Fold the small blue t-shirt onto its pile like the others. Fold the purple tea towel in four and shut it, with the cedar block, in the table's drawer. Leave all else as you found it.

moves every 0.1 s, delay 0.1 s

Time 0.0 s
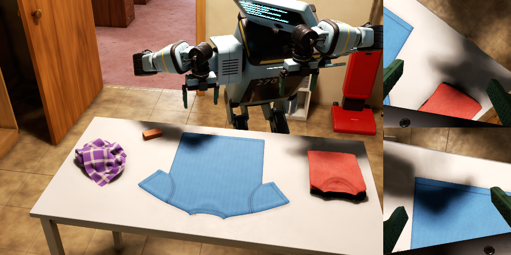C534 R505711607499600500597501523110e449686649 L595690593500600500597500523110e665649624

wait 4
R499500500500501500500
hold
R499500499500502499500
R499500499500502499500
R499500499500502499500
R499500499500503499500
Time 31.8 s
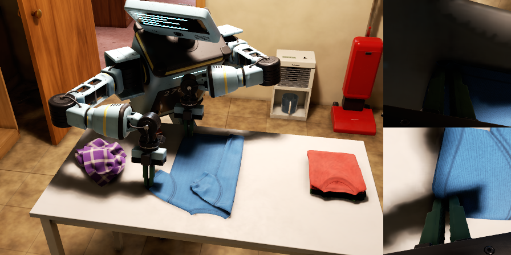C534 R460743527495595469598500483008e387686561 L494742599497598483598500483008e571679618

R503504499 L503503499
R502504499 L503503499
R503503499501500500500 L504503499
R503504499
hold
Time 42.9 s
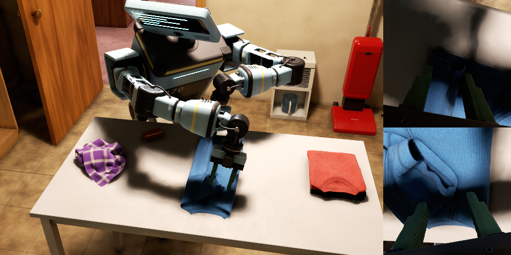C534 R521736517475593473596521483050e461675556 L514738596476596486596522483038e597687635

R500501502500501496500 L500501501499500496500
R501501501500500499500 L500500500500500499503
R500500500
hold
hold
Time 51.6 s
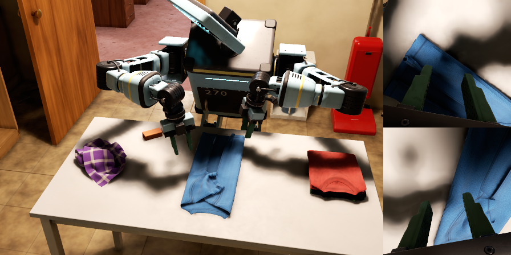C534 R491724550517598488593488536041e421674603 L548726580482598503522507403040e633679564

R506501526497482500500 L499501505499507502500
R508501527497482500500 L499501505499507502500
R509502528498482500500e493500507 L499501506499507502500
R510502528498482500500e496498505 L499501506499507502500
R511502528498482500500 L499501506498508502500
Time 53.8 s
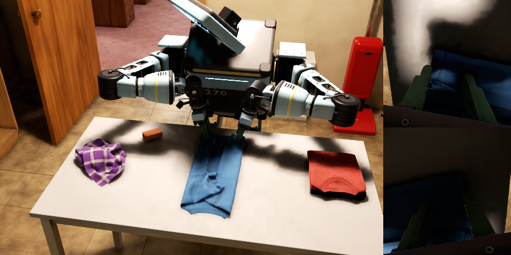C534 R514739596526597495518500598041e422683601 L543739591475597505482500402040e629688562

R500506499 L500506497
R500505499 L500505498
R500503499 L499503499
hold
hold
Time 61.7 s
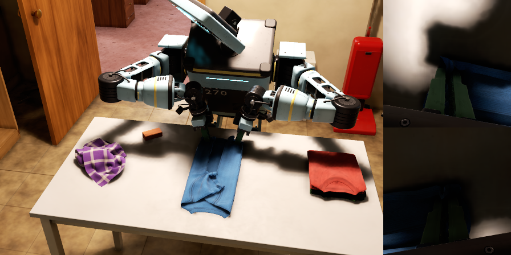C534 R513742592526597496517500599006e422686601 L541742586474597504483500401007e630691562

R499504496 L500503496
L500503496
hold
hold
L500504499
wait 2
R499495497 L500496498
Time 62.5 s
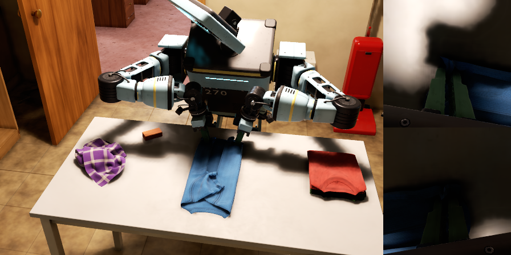C534 R513742591526597496517500599006e422686601 L541742585474596504483500401007e630691562

R498485495 L500487497500500499500
R498476493 L499477495
R498470491 L499471493
R497469488 L498470489500500499500
R497470485501500500500 L498471486501500499500
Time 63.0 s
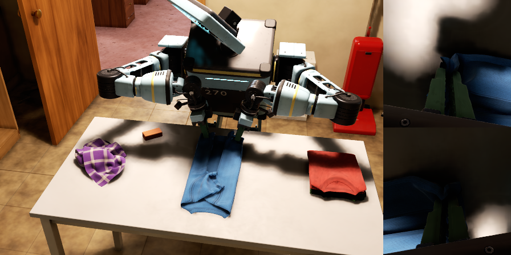C534 R512733588525597496517500598006e421681601 L541733583474597504483500401007e630686562

R497472483502500500500e502485501 L497472483502500500500e499492500
R497473481 L496473480502500500500e499484501
R496474478501500500500 L495475478e496484500
R496476477502500499500 L495476476501500499500e495488499
R496479475502500499500 L495479475502500499500
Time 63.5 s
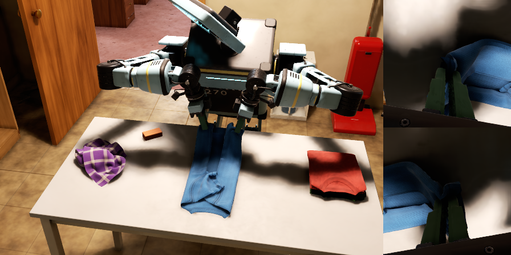C534 R511718578525597498517498598006e423674602 L539718573475597507483502402007e628678562

R496480473502500500500 L495479473502500500500
R495484472503500500500 L495484471503500500500
R495486471502500499500 L494486470502500500500
R494489469502500499500 L493488469502500499500
R494491470502500500500 L494491470502500499500
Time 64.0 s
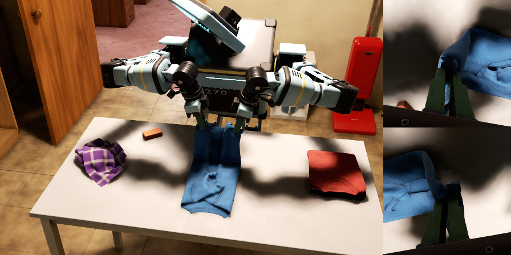C534 R508708563526596502517493598005e427671599 L536708558476596511483507402007e623675561

R495495475502500500500 L496495476502500500500
R497498482 L497498483
R498499490 L498499491
L499500497
hold
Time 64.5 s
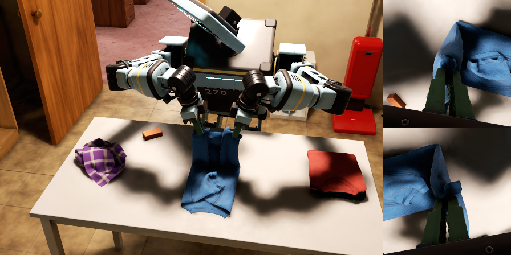C534 R506705551527596506517490598005e433671595 L534705546477596514482510402007e617675560

hold
hold
R497500492e503497499 L498500491501500500500e497496500
R494500482501500499500e507499496 L495500481
R493503473502500499500e512501493 L493502473502500500500
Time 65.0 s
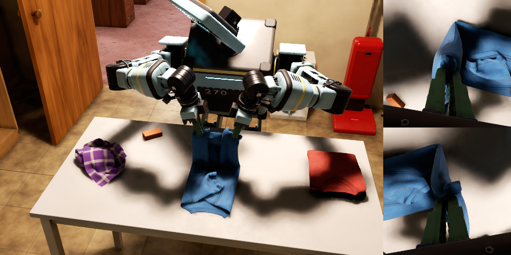C534 R505705550526596505517490598005e433671595 L534705545477596514483510402007e617674560

R492506468502500499500 L493505468
R492509467 L493509466502499500500
R493512468501500500500 L493512467
R493516469 L493516469
R494519470499501500500 L494519470499500500500
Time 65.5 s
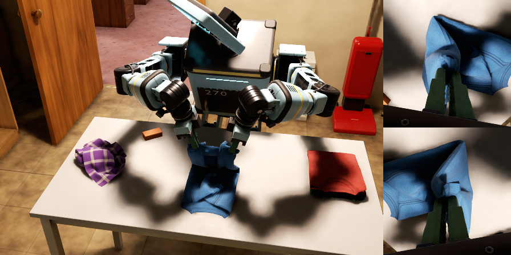C534 R501709533528596509517486598005e442673590 L530709528477596518483514402007e606676558

R494523471498501500500 L495523471498500500500
R495525473498500500500 L495524473e483507500
R496527475497500501500e519509492 L495527475497500500500e484508500
R496529477496500501500e516510494 L496528477496500501500e487510499
R496530479495500501500e511513497 L496530480496500501500
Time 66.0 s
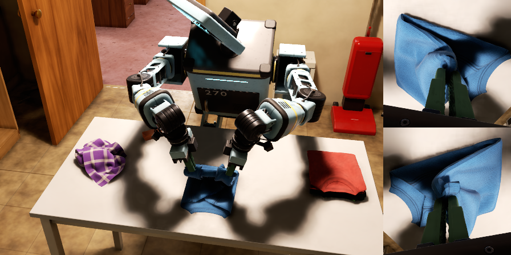C534 R499721518528596507517488598005e453679585 L528721513477596515483512402007e595681557

R497532483495501501500e507515496 L497531482495500501500
R498526487496501501500 L497525487495500501500
R498519492497500501500 L499519492
R499509496 L499509496498500500500
R499503499
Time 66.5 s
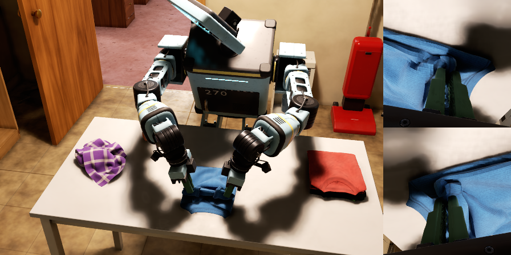C534 R497736510526596500517495598006e457686583 L526736505475596509483505402007e592687557

hold
hold
R501498500498500500513 L500498500498499501512
R501496499496500501535 L499496500496499501533
R501496499494500501500 L498496500494500501500
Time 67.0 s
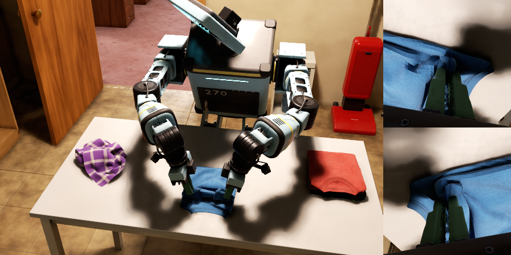C534 R497736510526597498517497598013e456686583 L526736504475597507483503401013e593688557

R501497499493500501533 L498497500493500502532
R500498499492501502500 L499498500493500502500
R501499500493501502515 L500499500493500501516
R500500501494500501500 L500500500495500501500
R500500500496500500500 L500501500496500501500
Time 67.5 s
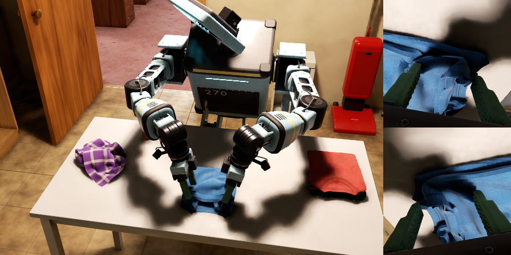C534 R498735509523596486518510598070e449685586 L526735504473596495483490402070e600687556

R500500500498500500500
hold
hold
L500500501
hold
hold
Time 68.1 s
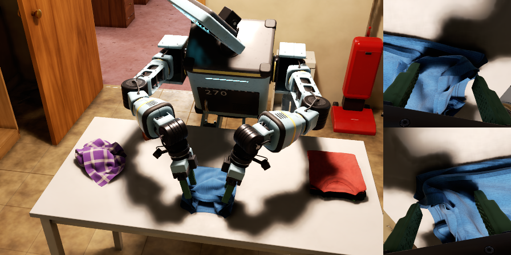C534 R498735509523596482518514597070e446685587 L526735504472596491483486402070e602687556

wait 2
R500501496499500500500 L498500496498500500500
R500501492497500501500 L496500492496500501500
R500501488495500501500 L494500490495501501500
R500500486494499501500 L494500487494501501500
R499501485494500501500 L494501485494500501500
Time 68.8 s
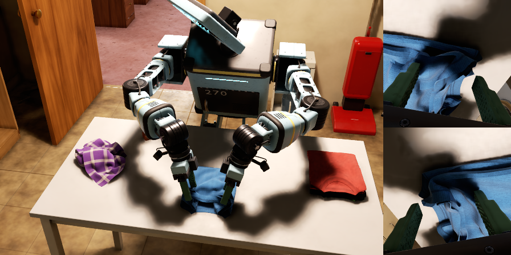C534 R498735506522595478517519597070e447685586 L524735502471595487483481403070e600688556

R499501484495500501500 L494501485495500501500
R499501483496500501500 L495500485496500501500
R499500482496500501500e515498495 L495500483496500501500
R498500483496500501500e513498497 L496500483496500500500
R497500484496500501500 L496500484496499500500
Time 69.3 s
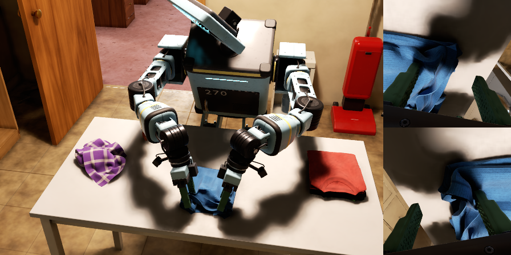C534 R498735497521593470516527595070e453686584 L521735493469593479483473405070e595688557

R497501487496500500500 L497500487496499501500
R497500489496501500500 L498500489496500501500
R497498493497501501500 L499498492496500501500
R498497496498500501500 L500497495
R497494496498500500500 L501494495499500500500
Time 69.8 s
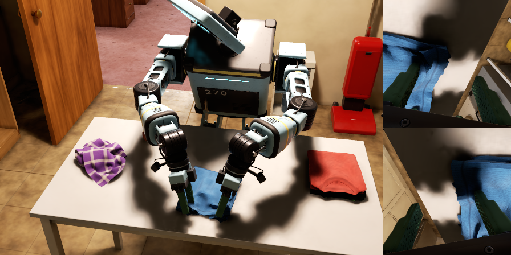C534 R496735491520591464516533593070e457686583 L520735487469591472484466407070e591688557

R497490496 L500491496499500500500
R497487497499500500500 L501487497498500500500
R499485498 L502485497
R498483499499500500500 L501483498e499488501
R498482499499500500500 L499482499499500501500
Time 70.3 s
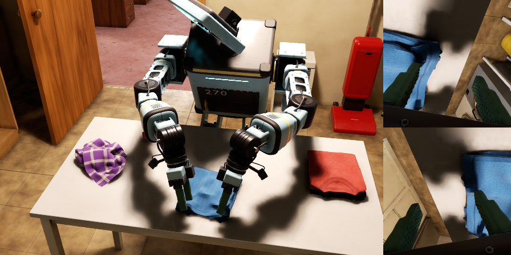C534 R495729489520590462516536592070e458684583 L521729484469590470484464408070e590686557

R498485499 L500484499
R500489500499500501500 L501488499
R500495500
L499499500
hold
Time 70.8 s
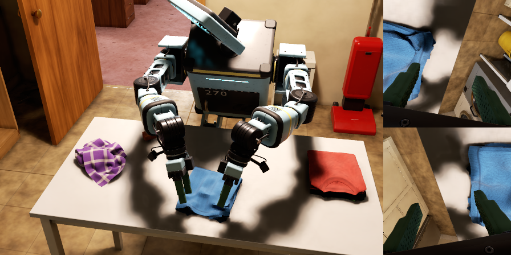C534 R494723489519590460516537591070e458681583 L521722484468589469484463409070e590682557

hold
R502498504501496502503 L509498503501500499497
R503497508502491504507 L519495505502500499493
R505497511502488505500e499493501 L527492506502500500500
R506498513502486507505 L531492508503501500495
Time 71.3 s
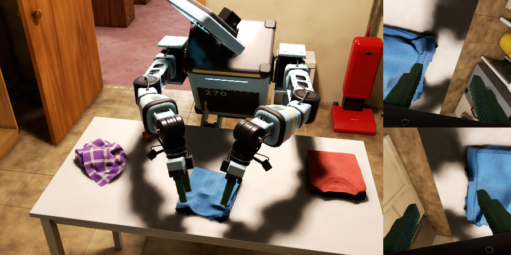C534 R494722490519591462509537593077e458680583 L524721485469590470484464408063e594681557

R506498513502485508500 L532492509504501499500
R506499513503484508504 L531493509504500499496
R506499513503484508500 L528493509503500499500
R507499513503484508505 L527495509504500499496
R507500512503485508500 L525496509504500499500e522496505
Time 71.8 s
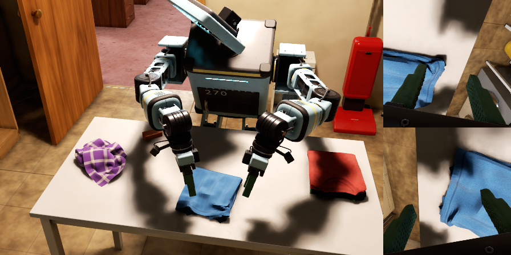C534 R498721497515595472477531592086e459678584 L541717490470592475483469406054e610680558

R508501512503485507503 L524498508504500499500
R508501512503484506500 L522499508504500499500
R509501511503483505504 L521501509504500499497
R511502511504483504500 L519500510504500500500
R512503512504483504503 L518500511504500499500
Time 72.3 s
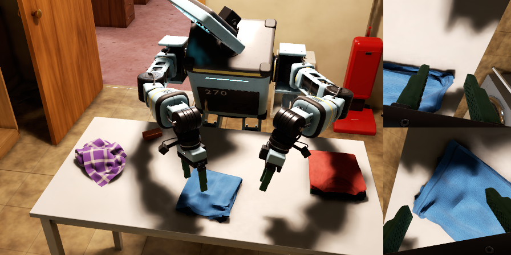C534 R502721504510598481447522582098e462676583 L553716495471594482483476404047e621679560

R512504512503483504500 L516500511504500499500
R511505511503484504504 L515500512505500499497
R511507511504484504500 L515501512505500499500
R511507510504484504503e510500500 L515501512504500499500
R510508509504483504500e511499500 L515500512504500499500
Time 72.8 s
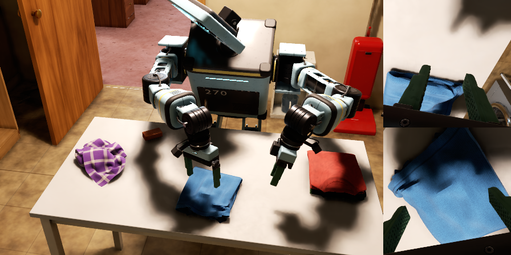C534 R508724510507599490423511562105e466677582 L562716501472596489483484403044e628680562

R509509509503483503500 L515499512504500499500e513497506
R508513508503485503500 L515500511504500500500
R507517507503486503500 L514499510504501500497
R505525505503489503500 L512502508504500499497
R502523503502493502500 L508500506503500499500
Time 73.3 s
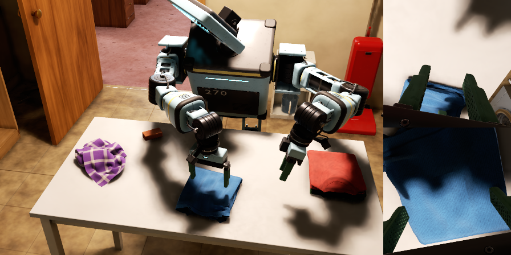C534 R513730515502600498407503537108e471679582 L571716507473596496482491402043e635680565

R501514502
L501500501501500500500
R500500500
hold
hold
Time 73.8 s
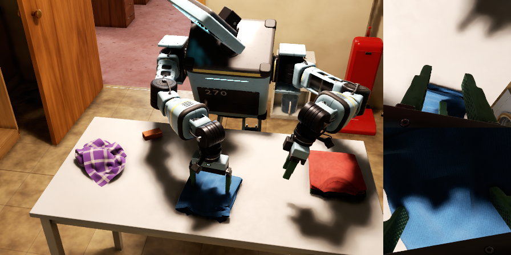C534 R514737516500600500405500531108e472682581 L573716509474597500482495402041e636680566

hold
R500501500
hold
R500502500
hold
R500502500
R500502500
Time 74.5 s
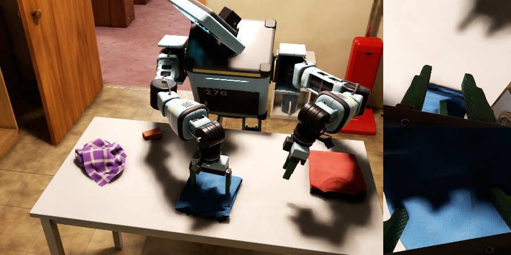C534 R514737516501600500405500531108e472683581 L573716509474597500482495402041e636680566

R500502500
R500502499
R500502500
R500502500
hold
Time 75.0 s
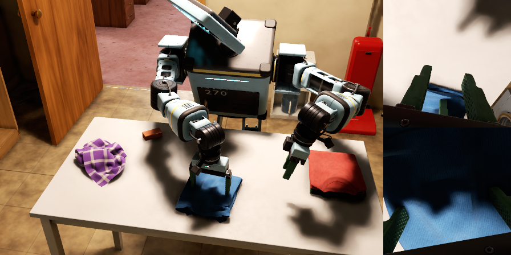C534 R514738516501600500405500531108e472683581 L573716509474597500482495402041e636680566

R500501500
hold
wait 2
R500501500
R500502500
R500503500
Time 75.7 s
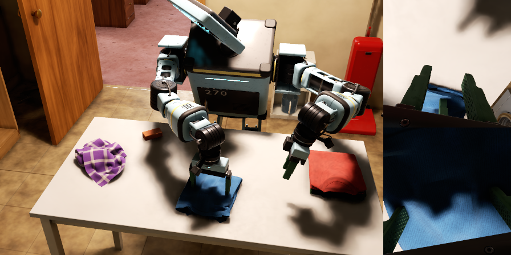C534 R514739516501600500405500531108e472684581 L573716509474597499482495402041e636680566

R500504500
R500504500
hold
R500501500
R500501500
hold
R500501500
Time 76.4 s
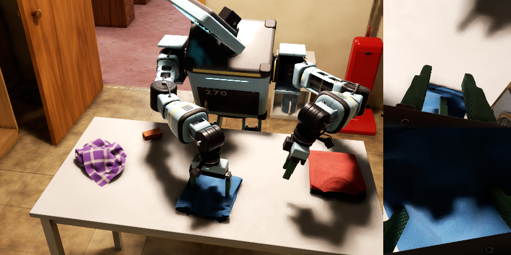C534 R514741516500600500405500531108e472685581 L573716509474597499482495402041e636680566

hold
hold
R500501500
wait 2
R501501500500501500500
R501501501500507500500
R501501503500513500500
R501501505500516500500
R501501505500517500500
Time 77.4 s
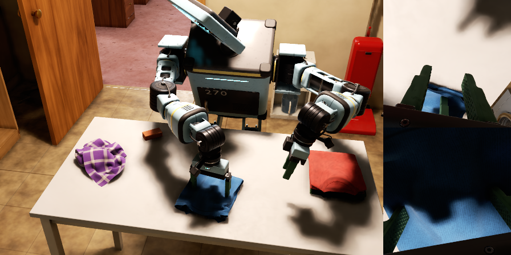C534 R514741516500600500408500540108e471685581 L573716509474597500482495402041e636680566

R500501505501517500500
R501501505501516500500
R501501505500516500500
R500501504500516500500
R500501504501517500500
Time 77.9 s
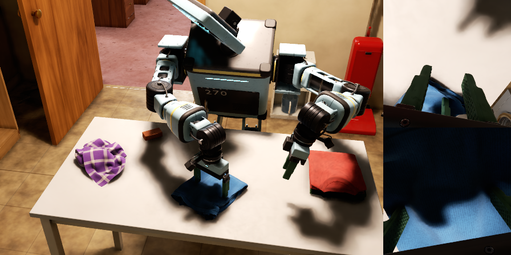C534 R514741519500600500425500567108e468685582 L573716509474597500482495402041e636680566

R501501505501517500500
R501501505500516500500
R501501504500516500500
R501501504501516500500
R501501505501516500500
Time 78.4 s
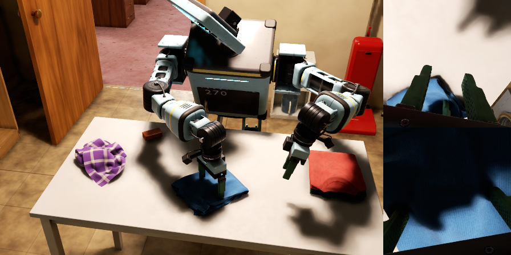C534 R515741522500600500450500586108e465685582 L573716509474597499482495402041e636680566

R501501505500517500500
R500501504500516500500
R500501503500509500500
hold
hold
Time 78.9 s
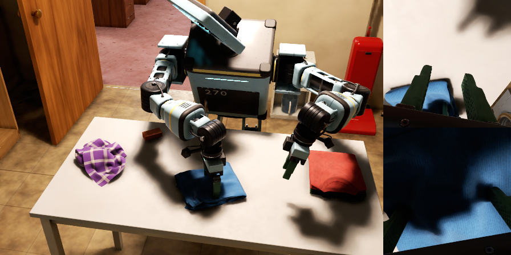C534 R515741524500600500474500597108e463685582 L573716509474597499482495402041e636680566

hold
R501501500500502500500
R501501502500508500500
R501501504501514500500
R500501505501516500500
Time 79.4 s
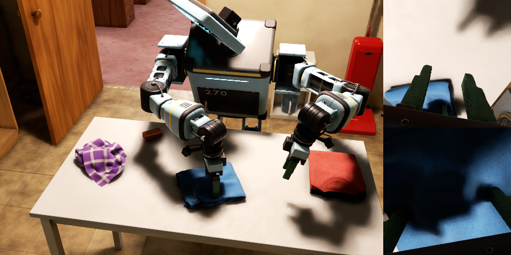C534 R515741525500600500482500598108e463685582 L573716509474597499482495402041e636680566

R501501505500516500500
R501501504500517500500
R501501504500517500500
R500501505500517500500
R500501505500517500500
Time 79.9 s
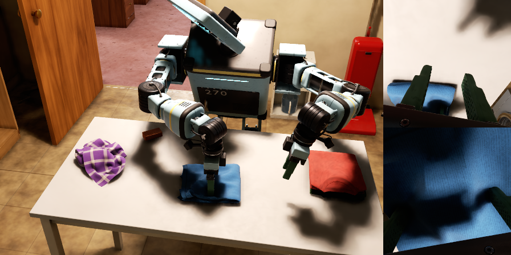C534 R516741527500600500513500599108e461686582 L573716509474597500482495402041e636680566

R501501505501517500500
R501501505501517500500
R501501504500517500500
R500501504500517500500
R501501505500516500500
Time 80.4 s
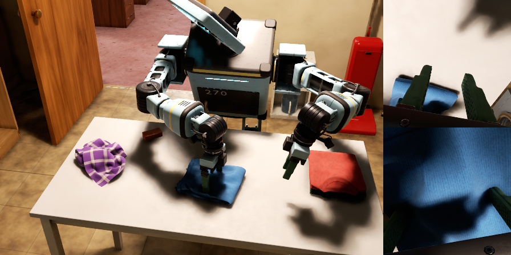C534 R516741530500600500543500590108e459686583 L573716509474597499482495402041e636680566

R501501505501516500500
R501501505501517499500
R501501504500517500500
R501501504500517500500
R501501505501517500500
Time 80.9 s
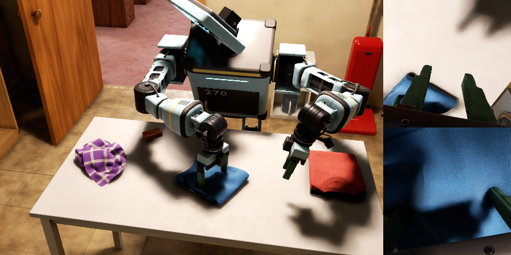C534 R517741532500600500569500573108e458687583 L573716509474597499482495402041e636680566

R500501505501517500500
R501501505500516500500
R501501504500516500500
R501501504500517500500
R501501505501517500500
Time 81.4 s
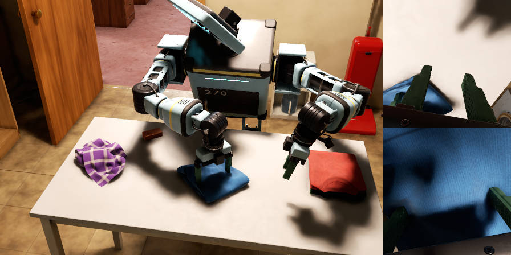C534 R517741535500600500588500548108e456687583 L573716509474597499482495402041e636680566

R500501505501517500500
R500502505500517500500
R501501505500517500500
R501501504501517500500
R501501504501517500500
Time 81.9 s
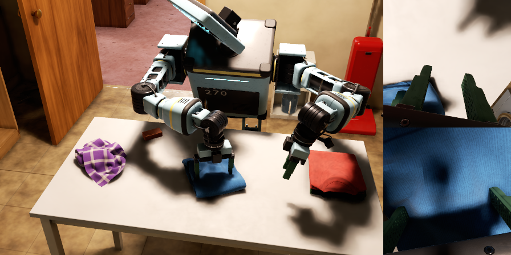C534 R517741537500600500598500518108e455688584 L573716509474597499482495402041e636680566

R501501505500516500500
R500501505500516500500
R500501504500517499500
R501501504500516500500
R501501503500509500500
